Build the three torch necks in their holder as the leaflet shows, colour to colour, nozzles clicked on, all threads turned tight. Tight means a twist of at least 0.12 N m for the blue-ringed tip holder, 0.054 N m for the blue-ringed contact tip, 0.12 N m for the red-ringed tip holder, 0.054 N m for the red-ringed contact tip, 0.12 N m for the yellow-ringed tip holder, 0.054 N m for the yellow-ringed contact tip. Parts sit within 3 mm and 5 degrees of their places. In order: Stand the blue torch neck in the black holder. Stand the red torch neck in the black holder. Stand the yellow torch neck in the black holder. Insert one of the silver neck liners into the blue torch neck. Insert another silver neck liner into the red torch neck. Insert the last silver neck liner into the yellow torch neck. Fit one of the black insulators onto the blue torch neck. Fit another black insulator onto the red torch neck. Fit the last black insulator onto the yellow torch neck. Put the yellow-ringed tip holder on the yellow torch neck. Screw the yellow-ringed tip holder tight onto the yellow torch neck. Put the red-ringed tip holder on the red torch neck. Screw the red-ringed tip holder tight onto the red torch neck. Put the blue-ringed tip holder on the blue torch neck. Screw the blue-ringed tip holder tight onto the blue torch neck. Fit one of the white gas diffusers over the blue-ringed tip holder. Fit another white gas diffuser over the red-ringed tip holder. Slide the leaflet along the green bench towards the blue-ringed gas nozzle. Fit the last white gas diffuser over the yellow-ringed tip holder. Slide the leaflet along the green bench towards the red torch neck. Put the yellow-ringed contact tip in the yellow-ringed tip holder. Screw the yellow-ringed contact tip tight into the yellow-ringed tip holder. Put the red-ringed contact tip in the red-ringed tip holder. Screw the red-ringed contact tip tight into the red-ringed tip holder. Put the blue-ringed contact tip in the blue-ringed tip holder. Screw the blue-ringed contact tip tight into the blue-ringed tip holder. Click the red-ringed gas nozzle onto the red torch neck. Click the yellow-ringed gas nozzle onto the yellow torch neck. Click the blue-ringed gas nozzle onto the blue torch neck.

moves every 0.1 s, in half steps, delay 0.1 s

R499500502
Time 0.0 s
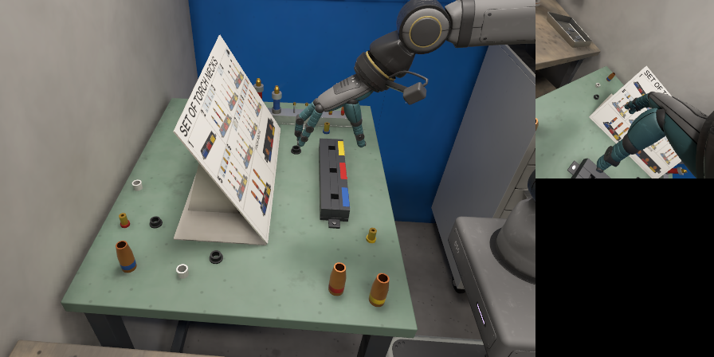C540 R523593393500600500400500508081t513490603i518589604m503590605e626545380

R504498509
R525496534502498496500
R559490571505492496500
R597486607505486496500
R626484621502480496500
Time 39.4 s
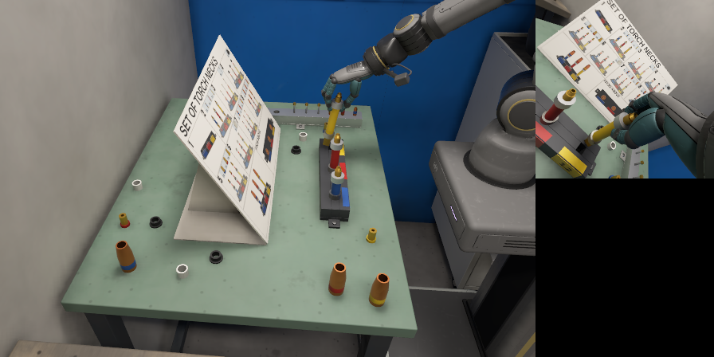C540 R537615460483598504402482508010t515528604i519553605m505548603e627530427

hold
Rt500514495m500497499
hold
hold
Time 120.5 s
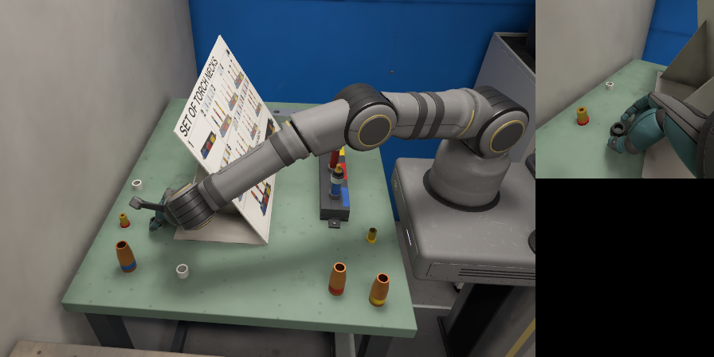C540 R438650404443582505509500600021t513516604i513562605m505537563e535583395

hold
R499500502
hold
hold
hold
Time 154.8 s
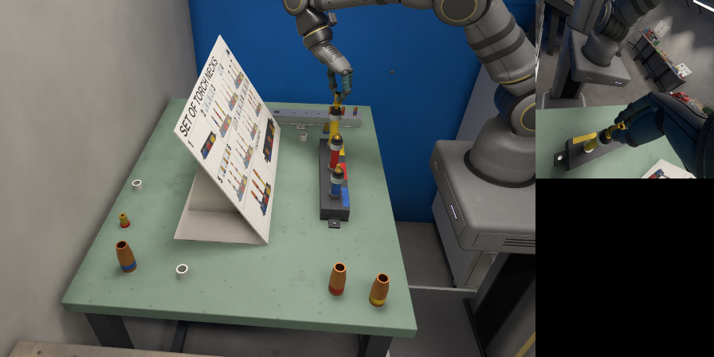C540 R537608459509599505557499418008t513528605i520547606m505549605e581548439

R500512500
R500510500
hold
hold
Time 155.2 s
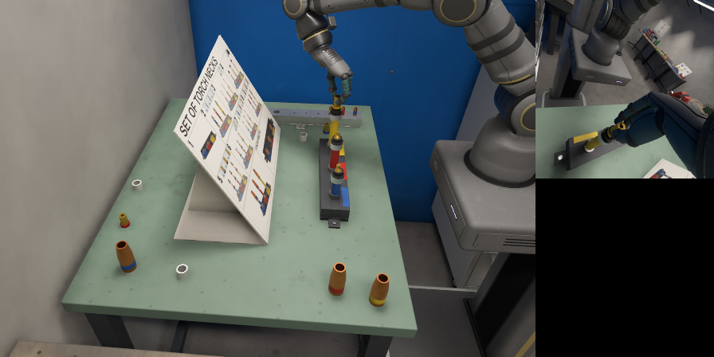C540 R537609459509599505557499418008t513528605i520547606m505549605e581548439

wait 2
R499504502500544500500
R499504502500588500500t500506498i499497499
R500502504500626500500
R500502504500640500500
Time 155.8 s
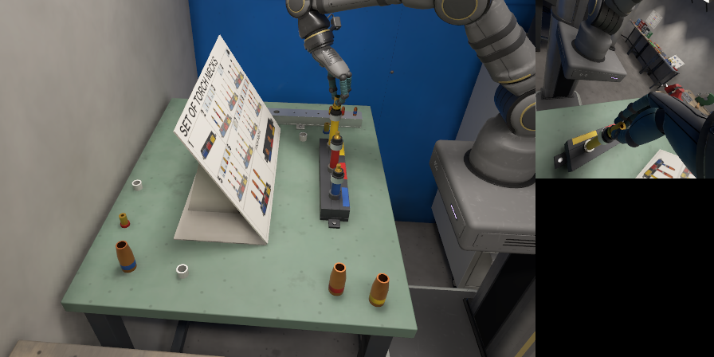C540 R537609459510599503532499405008t513528605i520547606m505549605e585545440

R499502502500644500500
R499502502500644500500
R501502503497644501500
R500502504497642501500
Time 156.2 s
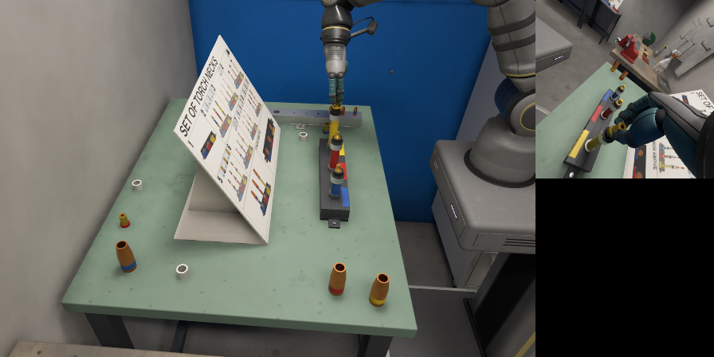C540 R536609459509599495454500411008t512528604i520547606m505549605e599536437

R501502503499642502500
R501502503500640500500t503506499
R504502502500630500500
R502502501500618500500
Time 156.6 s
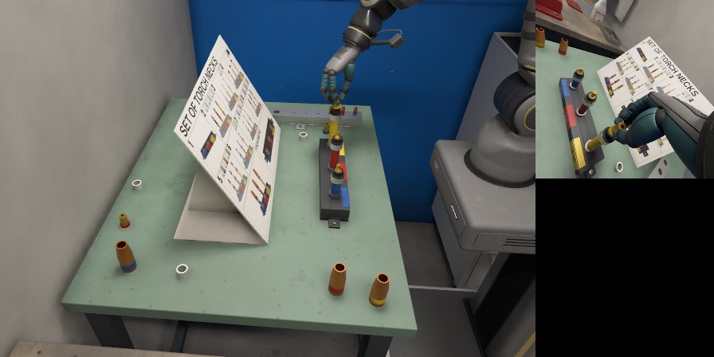C540 R537610460502599489402500481008t512528605i520547606m505549605e620530434

R500502500502608501500
R497500501502598501500
R496500500503592504500
R496500498502588501500
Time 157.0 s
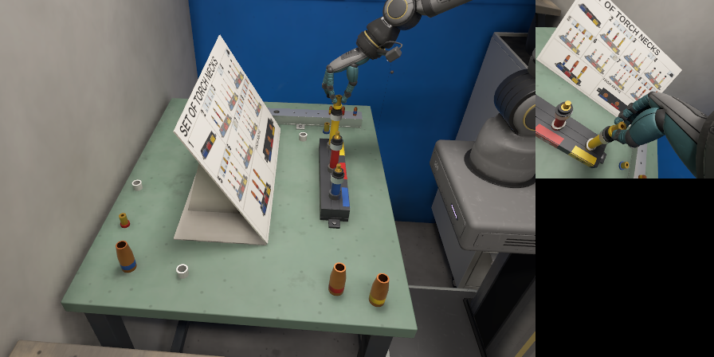C540 R537609460496599490408500539008t512528605i520547606m505549606e630530431

R498502499502592501500
R500502500501594498500
R499502502502602501500
R498502504503616499500
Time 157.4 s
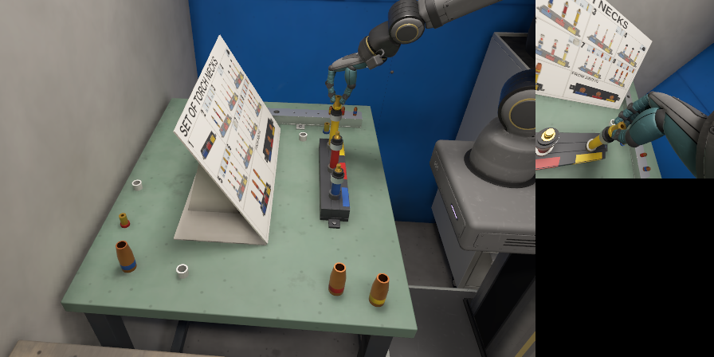C540 R537610459492599493440501580008t512528605i520547606m505549606e627530424

R498502504503630499500
R496500503503638499500
R496500503502642501500
R497500501503642499500
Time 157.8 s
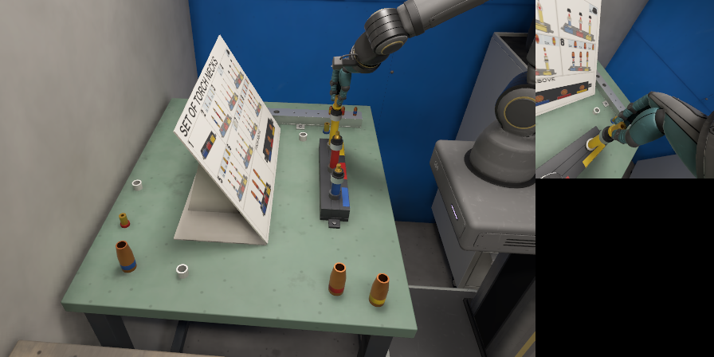C540 R537610459490599500500500600008t513528605i520547606m505549606e613531432

R500502500501630498500
R500502500502590496500
hold
hold
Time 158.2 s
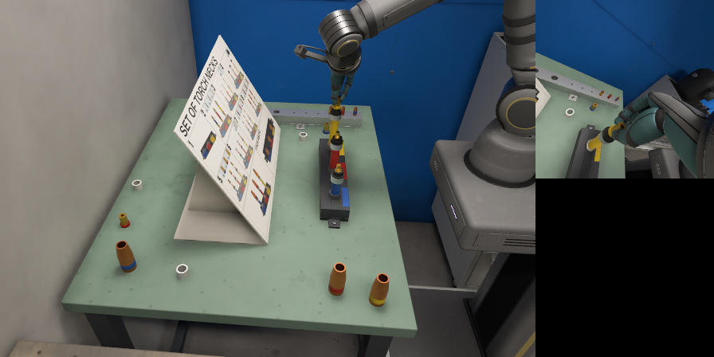C540 R537610460492599507562500579008t513528605i520547606m505549606e599536440

hold
hold
R499502502498456499500t502505498m500497498
R501502503498412499500t501502499i500499499m500499499
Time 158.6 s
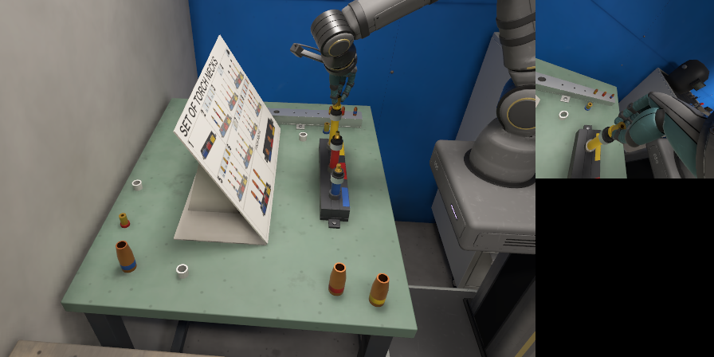C540 R537610460493599508564499577008t513528605i520547606m505549606e599536440

R502500501497374496500t500499500i500501500m500501500
R502500501500364496500i500501500
R501500503500360496500t499498500i500501500m500503501
R501500503501362498500t499498500i500502500m500503500
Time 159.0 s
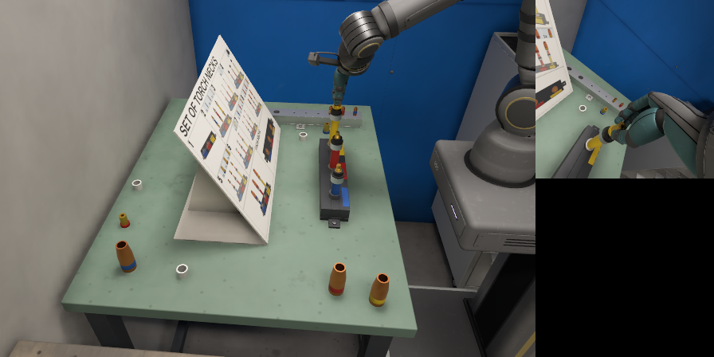C540 R537610460492600500502500600011t514526605i520549606m505550605e616531430

R501498503501370498500t499496500i499504500m500504500
R499498502500380500500t499495500i499508500m500505500
R498496504502390501500t500498500i500506499
R497496505502400501500m500502500
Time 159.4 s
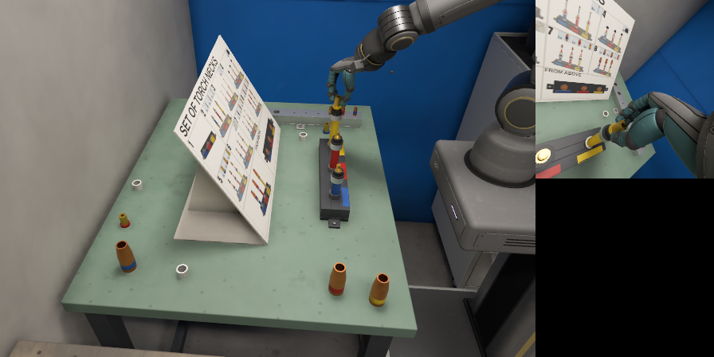C540 R537610459496600495434501575020t513522605i520555606m505555606e628530424

R496496507502406501500i500501500
R497500505502408501500
R497502505503406499500i500499500
R496502503502402501500
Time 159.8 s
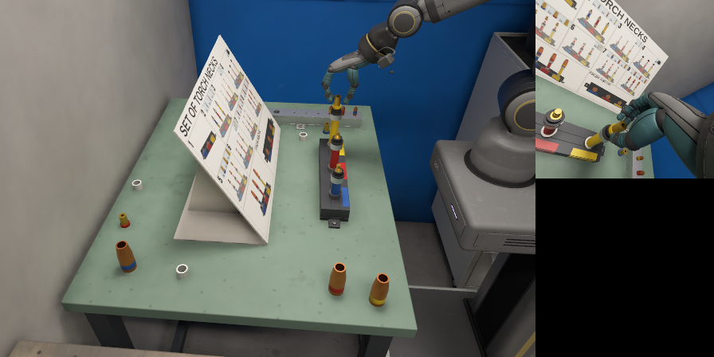C540 R537610460499600494403500524021t513522605i520557606m505556605e629530431

R496500503502394501500
R495498502501380503500
R496498503503368504500
R495498502503362504500
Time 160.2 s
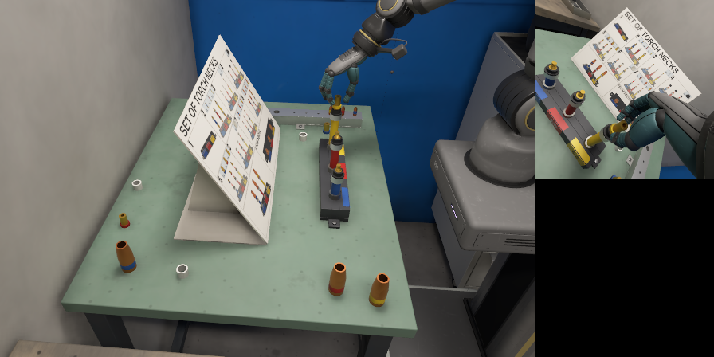C540 R537610460502600495405501470021t513522605i520556605m505556605e617531435

R497500501503360504500
R497500501501360503500
R500502500499358502500
R500502500499360502500
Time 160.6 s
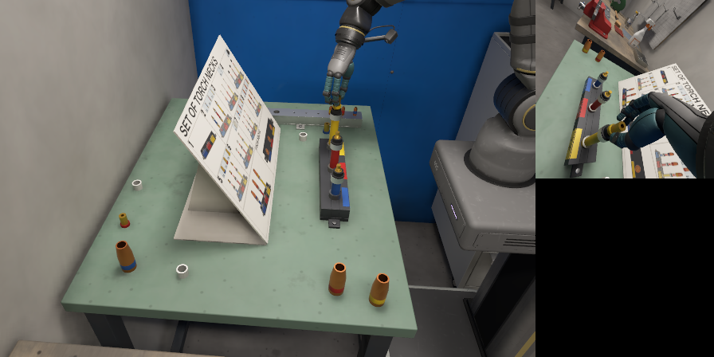C540 R537610460502600499455500411021t513522605i520556605m505556605e597537437

R502502501499360502500
R500502500499360502500
R500502500499360502500
R500502500499362502500e462530507
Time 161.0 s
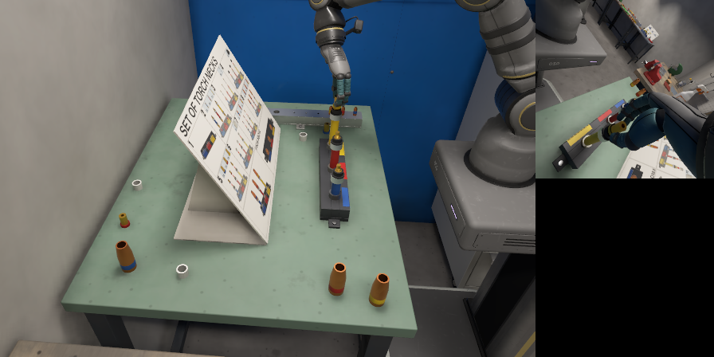C540 R537610460501600500533500406021t513522605i520556605m505556605e585545440

R500500500499386502500e481518510
R499498502500428500500
R499498502500468500500
hold
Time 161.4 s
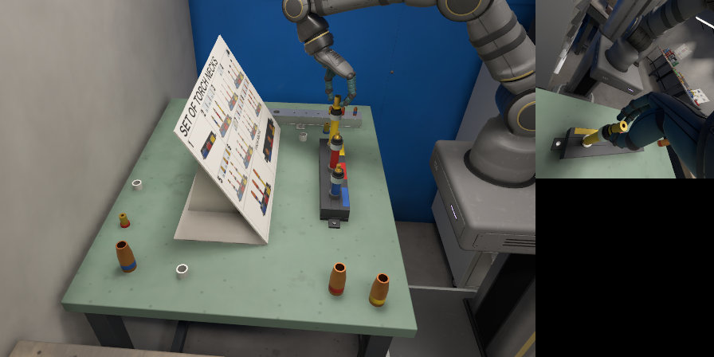C540 R537610460500600500581500442021t513522605i520556605m505556605e583547441

hold
hold
Rt500506500i500495500m500494500
hold
Rt500506500i500495500m500494500
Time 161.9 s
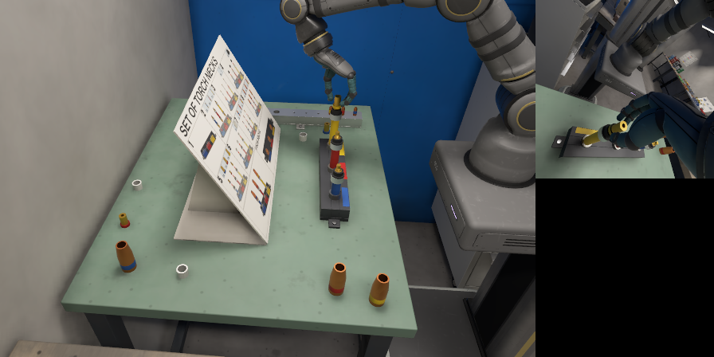C540 R537610460500600500582500442014t513526605i520553605m506552606e583547441

Rt500505500i500495500m500494500
Rt500501500i500495500m500499500
Rt500502499i500499500m500498499
Rt500507498i499498499m500497498
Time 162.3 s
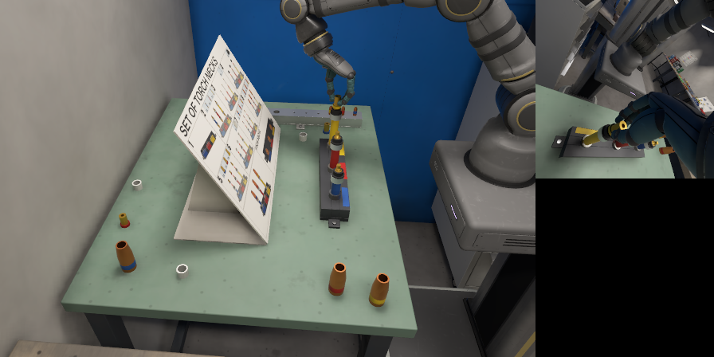C540 R537610460500600500582500442010t513527605i520549606m506550606e583547441

Rt501512496i499497498m500495497
R500500500500524500500t501510497m500496498e507494513
R500500500500566500500
R502500501500606500500
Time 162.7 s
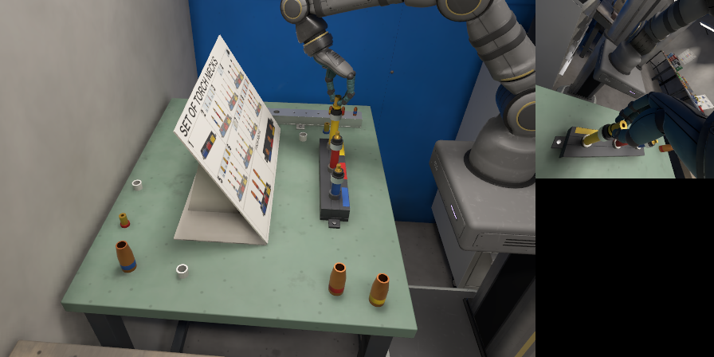C540 R537610460500600500574500433008t513529604i520550605m506550605e584546443

R501500503500630500500t501508498
R501498503500638500500t501509497i499496499m499494498
R499498502499640502500t502510497
R500498500499642502500t502511496i499495498m499493497
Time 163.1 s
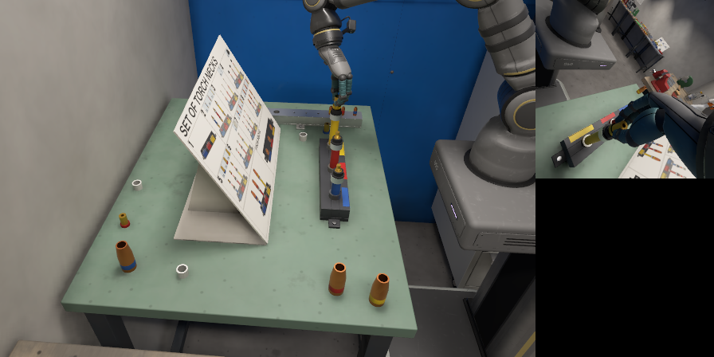C540 R537610460500600501509501400008t512529604i520549605m505550606e593540443

R500500500499642502500
R500500500497640501500
R502498501499640502500t503511497
R502498501500638500500
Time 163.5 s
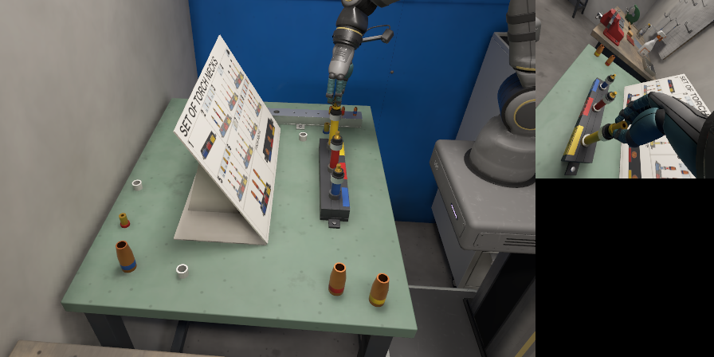C540 R537610460500600500434500425007t512529604i520549605m505549605e608533438

R502500501500640500500
R500500500500632500500
R500500500500618500500
R498498499501604503500
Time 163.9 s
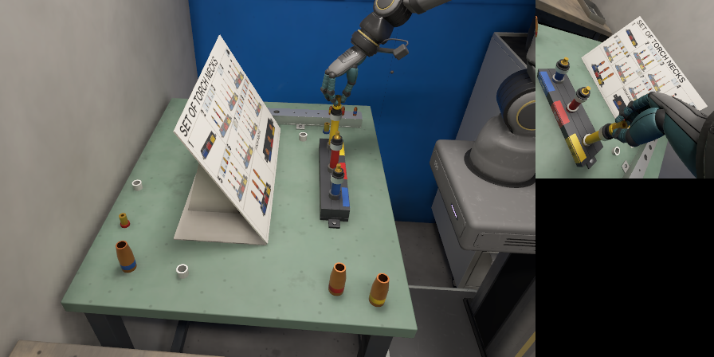C540 R537611460502600499400502499007t513530604i520549605m505549605e625530432

R496498500501594503500
R496498500501590503500
R496498500502590501500
R496500500500594500500
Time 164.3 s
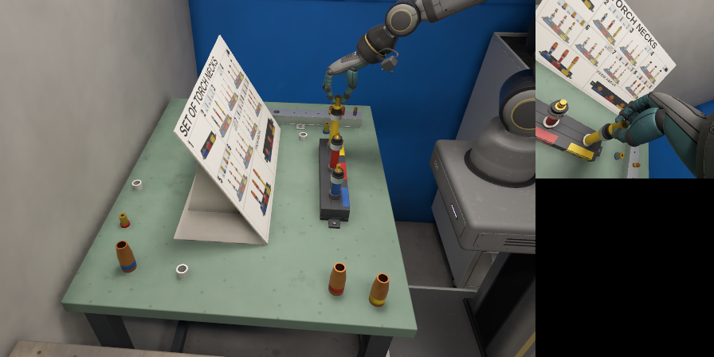C540 R537610460501600499410501543007t513530604i520549605m505549605e628530426

R497500501501602498500
R496500503500612500500
R496500503502624501500
R496498503504634502500
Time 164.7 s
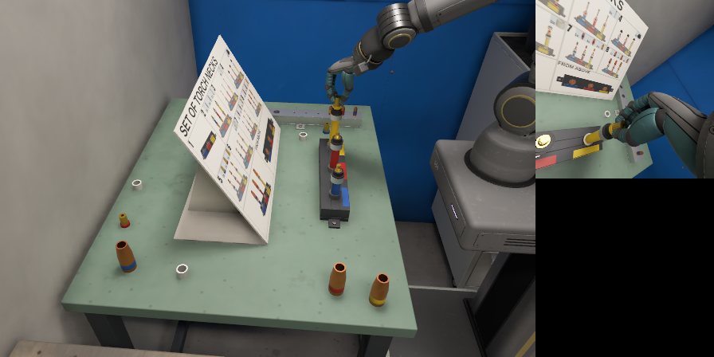C540 R537611459501600498459502591007t513530604i520549605m505549605e622530425

R496498503502638501500
R496498503503640499500
R498500504501642498500
R499500502502636496500
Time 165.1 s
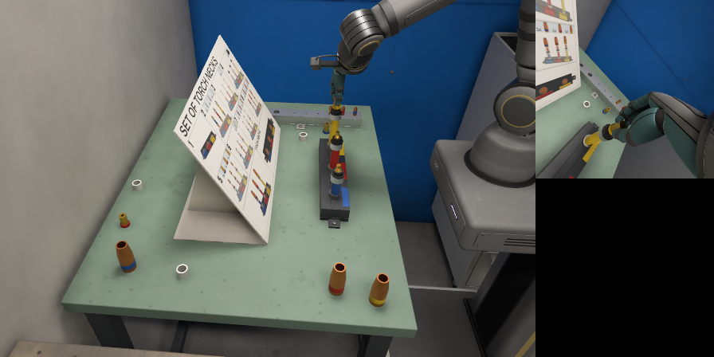C540 R537610460499600499526501596007t513529605i520549605m505549605e605534440

R502500501502598496500
hold
R502500501499518497500
Rt501508498i499496500m500496499
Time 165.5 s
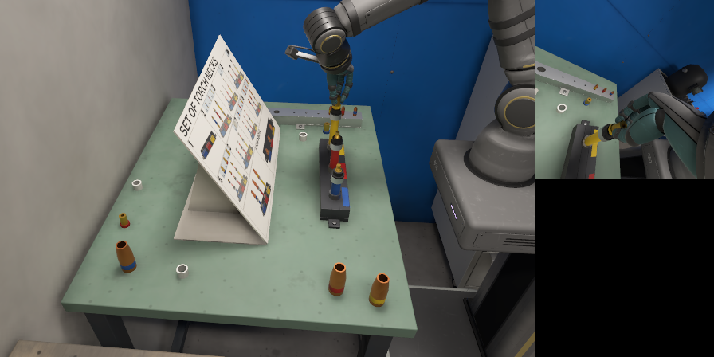C540 R537610460500600500564500577007t513529605i520549605m505549605e596539445

hold
Ri499496499
R500500500500476500500t500504499i499498499m500498499
R500500500500434500500t500501500i500500499m500500499
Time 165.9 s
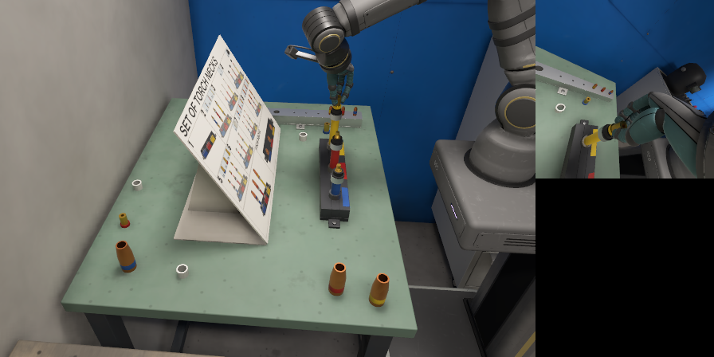C540 R537610460500600500563500578008t513529605i520549606m505550606e596538445

R500500500500394500500t500499500i500501500m500501500
R500498500500370500500t500499500i500502500m500502500
R502498501500362500500t500498500i500502500m500502500
R503498499500360500500t500498500i500503500m500503500
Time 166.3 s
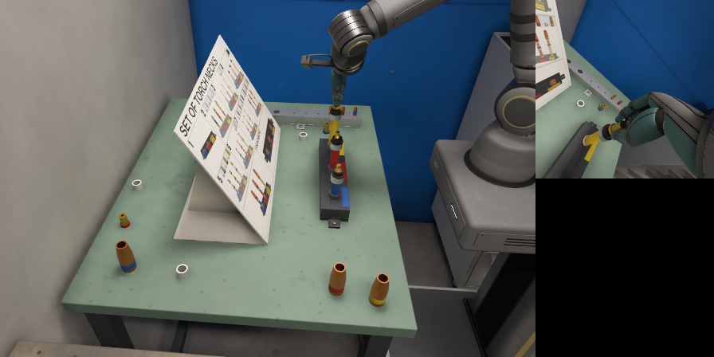C540 R537610460500600499502501600012t513527605i520552605m505552606e610532435

R503500499500364500500t500495500i500504500m500505500
R502500501500372500500
R499498502499380502500
R498496504500392504500
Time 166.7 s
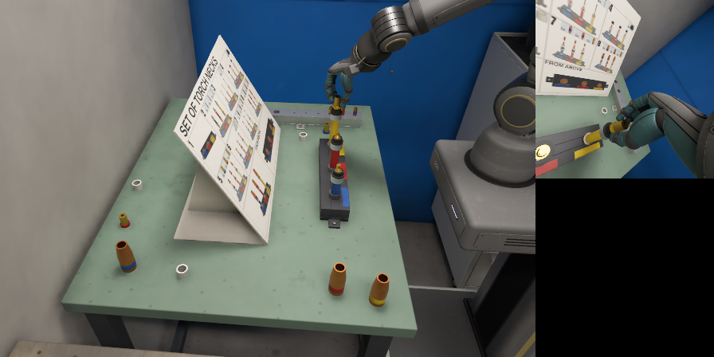C540 R537611459502600499427502569021t513522605i520555605m505556606e624530423

R497494505500402504500
R497496505500408504500
R497498505500408500500
R498500504500404500500
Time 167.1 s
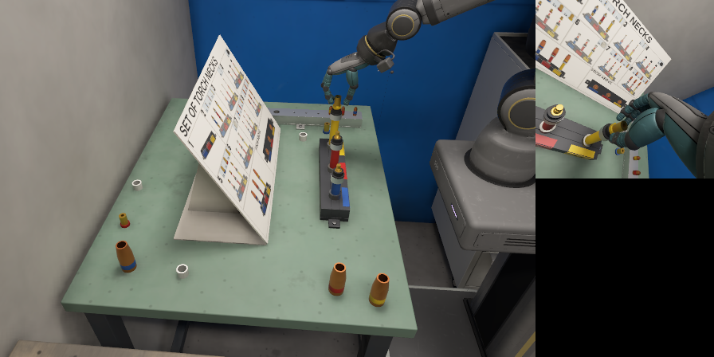C540 R537610460501600499404501529021t513522605i520556605m505556606e628530428

R498500504500400500500
R497500501499388502500
R496498503499374502500
R495498502499364502500
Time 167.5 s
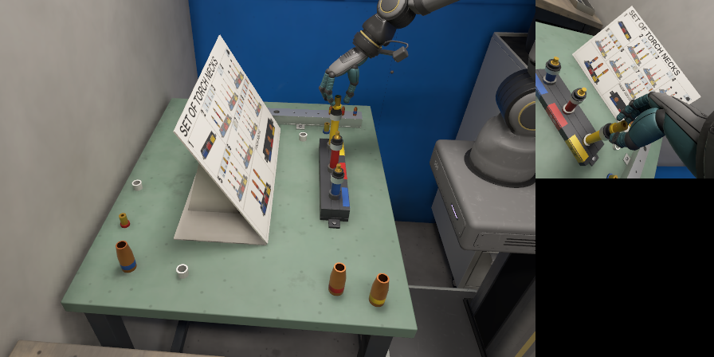C540 R537610460501600500405501469021t513522605i520556605m505556606e621530434

R496498503499360502500
R499500502499358502500
R499500502497358501500
R499502502498358499500
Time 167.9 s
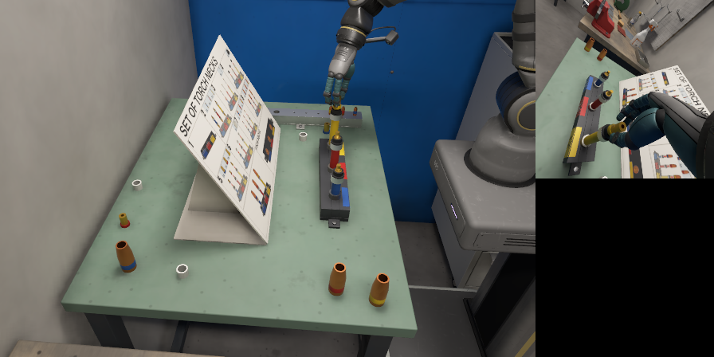C540 R537610460500600501457500410021t513522605i520556605m505556606e602535439

R499502502498360499500
R500502500498360499500
R500500500500362500500
R500500500500362500500
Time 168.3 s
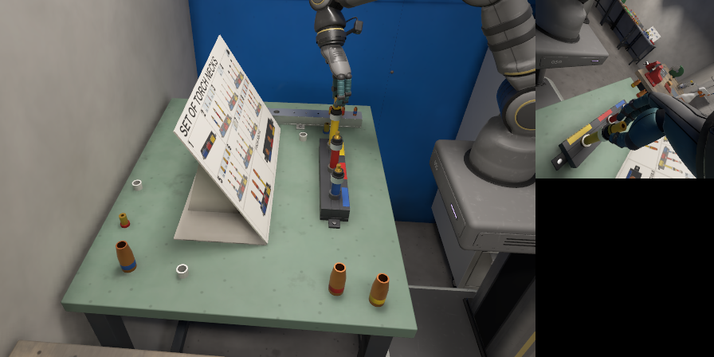C540 R537610460499600500544500410021t513522605i520556605m505556606e588543443

R500498500501372498500
R498498499501410498500
R498498499501452498500
hold
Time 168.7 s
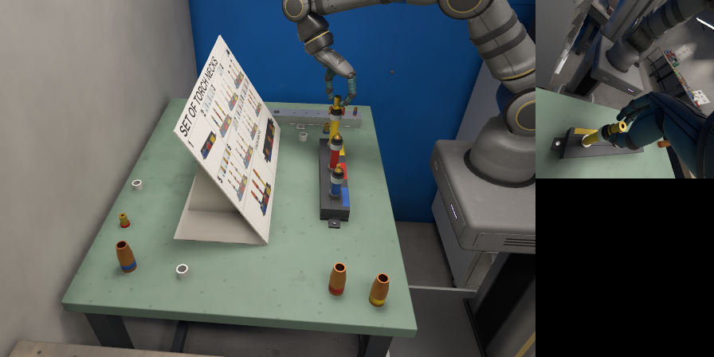C540 R537610460500600500581500441021t513522605i520556605m505556606e583546442

hold
hold
Rt500507500i500496500m500496500
Rt500508500i500494500m500494500
Rt500508500
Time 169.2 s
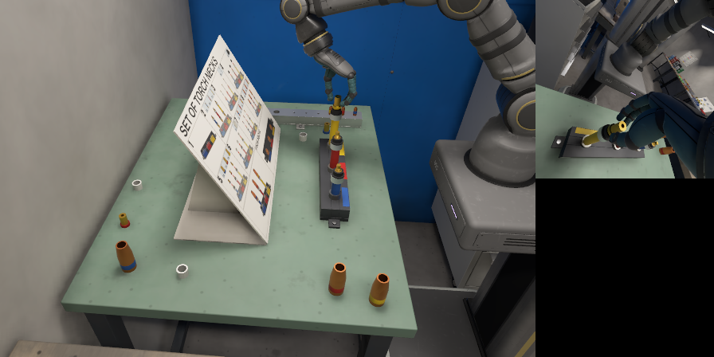C540 R537610460500600500582500442014t513526605i520553606m505553606e583546442

Rt500507499i500494499m500494499
Rt500502499i500499499m500494499
Rt500505498i499498499m500499499
Rt500509497i499497499m500498499
